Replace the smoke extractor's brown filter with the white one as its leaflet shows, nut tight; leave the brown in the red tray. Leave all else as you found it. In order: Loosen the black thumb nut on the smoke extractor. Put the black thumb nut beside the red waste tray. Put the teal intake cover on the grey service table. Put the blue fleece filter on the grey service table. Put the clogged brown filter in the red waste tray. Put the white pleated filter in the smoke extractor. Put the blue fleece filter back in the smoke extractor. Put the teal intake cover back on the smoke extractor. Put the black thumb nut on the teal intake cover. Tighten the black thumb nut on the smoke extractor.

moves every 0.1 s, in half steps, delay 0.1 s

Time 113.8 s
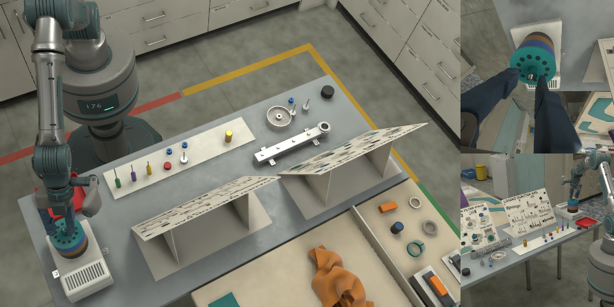C560 R419819366503592462600500507033e409719476

R495506503
hold
R501498502
R502498503500500500466
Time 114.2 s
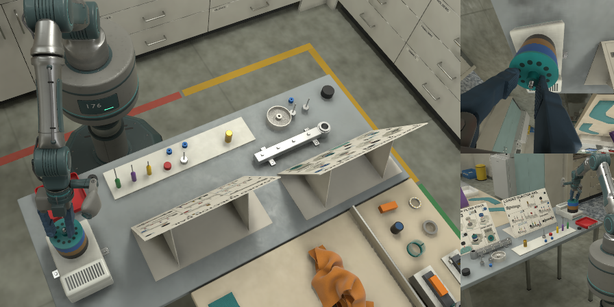C560 R418822366503592462600500507033e408719475

hold
hold
hold
hold
hold
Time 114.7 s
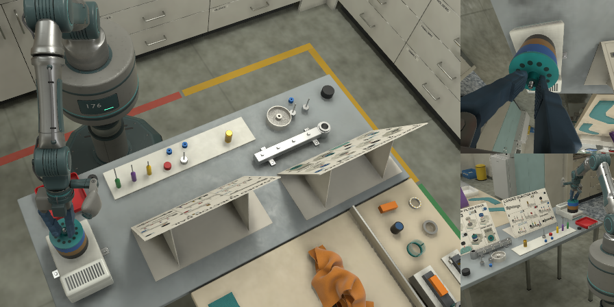C560 R418822366503592462600500507019e408719475

R501498502
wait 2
R501470502
R501442502
R503422505
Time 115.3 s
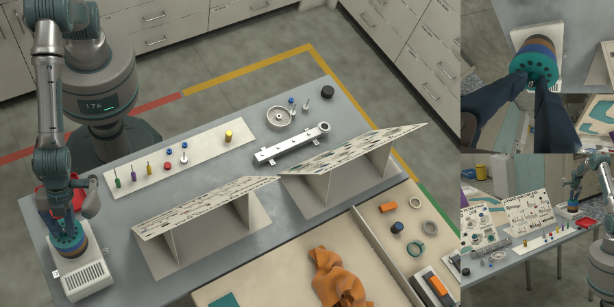C560 R418820366503592462600500507019e408719476

R512426511
R536448526499494498500
R561476545499490498500
R577500558502488499500
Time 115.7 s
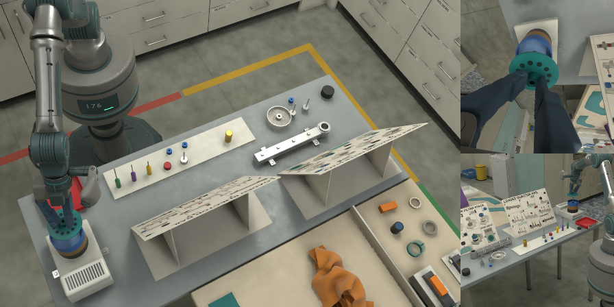C560 R422806368504592461600500509019e409714482

R585516562502488499500
R586526564500488497500
R586526564500486497500
R586524567502486496500
